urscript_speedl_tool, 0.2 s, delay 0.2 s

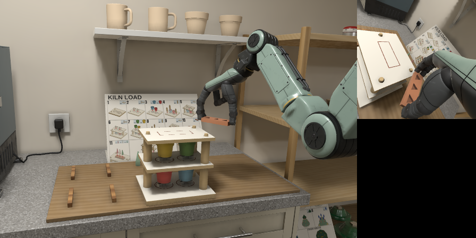R 131 182 930, 0 100 0, -80 0 60, 93, tips 19 0 149, 30 113 150, 8 113 150, -14 51 67. Base. Camera 426, 1 20 98, 100 -4 0

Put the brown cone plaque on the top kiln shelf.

speedl(in_tool([0.118, 0.138, -0.032, -0.01, 0.01, -1.22]), a=5)
rq_move(82)
set_thumb([0.000, 0.000, 0.000])
set_index([0.000, 0.000, 0.000])
set_middle([0.000, 0.000, 0.000])
set_ring([0.000, 0.000, 0.000])
set_base([0.000, 0.000, 0.00])
